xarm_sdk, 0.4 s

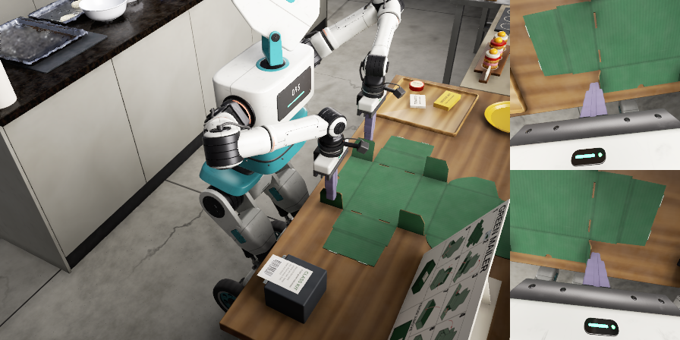R 366 -183 890, 0 5 -100, 6 -100 -5, 0. L 349 111 890, 0 -5 -100, 6 -100 5, 0. Base. Camera 833 -1143 1869, -47 61 -63, 83 55 -8
right.set_servo_cartesian([365.8, -183.0, 890.2, -177.1, 0.0, 3.3])
right.set_gripper_position(0)
left.set_servo_cartesian([349.1, 111.1, 890.1, 177.3, 0.1, 3.2])
left.set_gripper_position(0)
base.move(0.0, 0.0, 0.0)

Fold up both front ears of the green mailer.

right.set_servo_cartesian([362.6, -138.4, 874.0, -163.9, 0.0, 3.3])
right.set_gripper_position(1)
left.set_servo_cartesian([351.9, 67.5, 874.0, 164.0, 0.0, 3.2])
base.move(-0.1, 0.0, 0.0)
